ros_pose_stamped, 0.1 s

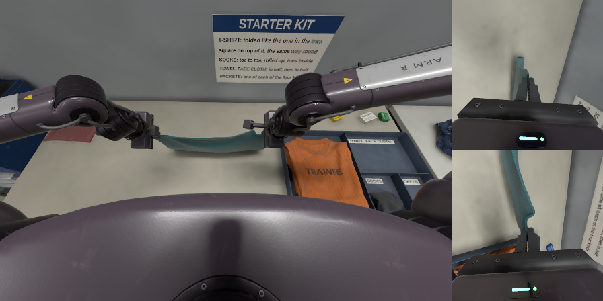R 425 -144 242, 42 2 -91, 91 0 42, 3. L 422 260 242, 42 2 -91, 91 -1 42, 3. Base. Head 0 63. Camera 118 1 717, 45 0 -89, 0 -100 0
right_pose: {position: {x: 0.4248, y: -0.1438, z: 0.2420}, orientation: {x: 0.688, y: 0.692, z: 0.160, w: 0.146}}
right_gripper: {position: 0.0030}
left_pose: {position: {x: 0.4219, y: 0.2596, z: 0.2417}, orientation: {x: 0.691, y: 0.690, z: 0.160, w: 0.146}}
left_gripper: {position: 0.0033}
base: {forward: 0.0000, left: 0.0000, turn_left: 0.000}
head: {pan: -0.001, tilt: 1.100}

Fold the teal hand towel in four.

right_pose: {position: {x: 0.4038, y: -0.1441, z: 0.2244}, orientation: {x: 0.690, y: 0.694, z: 0.153, w: 0.138}}
right_gripper: {position: 0.0000}
left_pose: {position: {x: 0.4018, y: 0.2598, z: 0.2238}, orientation: {x: 0.692, y: 0.692, z: 0.153, w: 0.140}}
left_gripper: {position: 0.0000}
base: {forward: 0.0000, left: -0.0001, turn_left: 0.000}
head: {pan: 0.001, tilt: 1.099}
